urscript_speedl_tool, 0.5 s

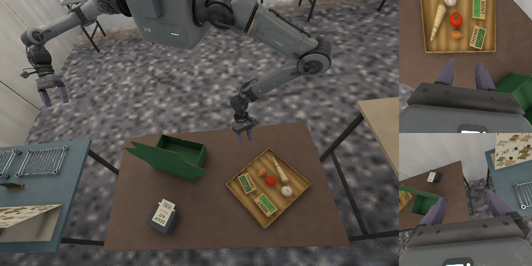R -779 618 614, 9 71 -70, -99 13 0, 94. L 106 906 495, 13 88 -46, -90 -9 -43, 48. Base. Camera 1107, -12 84 52, 99 14 0

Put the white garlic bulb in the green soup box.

speedl(in_tool([0.000, 0.000, 0.000, 0.00, 0.00, 0.00]), a=5) # right
rq_move(0) # right
speedl(in_tool([0.089, -0.092, -0.059, -0.03, -0.02, 0.35]), a=5) # left
rq_move(126) # left
set_base([0.000, 0.000, 0.000])
